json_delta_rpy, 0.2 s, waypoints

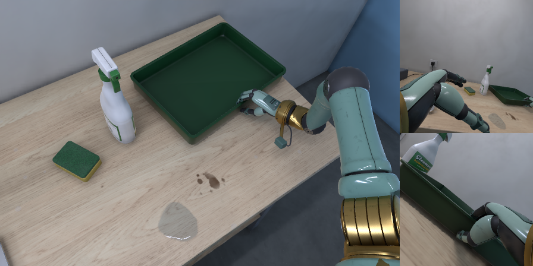R 266 -549 26, 55 -20 -81, 66 -49 57, 2, tips 13 31 104, 17 48 104, 4 43 104. L 385 89 221, -25 -87 -42, -89 39 -26, 81, tips 13 10 103, 18 -89 104, 3 -89 105. Camera 328 -4 736, 4 -53 -85, -98 -18 6

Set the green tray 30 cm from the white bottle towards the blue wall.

{"right": {"position": {"x": -1.5, "y": -0.1, "z": 1.3}, "rotation": {"roll": -0.6, "pitch": -0.2, "yaw": -2.0}, "grip": 0.00, "thumb": {"thumb_x": 0.5, "thumb_y": 16.0, "thumb_z": -6.2}, "index": {"index_x": -0.1, "index_y": -6.3, "index_z": -1.9}, "middle": {"middle_x": -0.2, "middle_y": -3.4, "middle_z": -1.3}}, "left": {"position": {"x": -0.2, "y": 0.9, "z": 0.0}, "rotation": {"roll": -0.1, "pitch": -0.1, "yaw": 0.0}}}
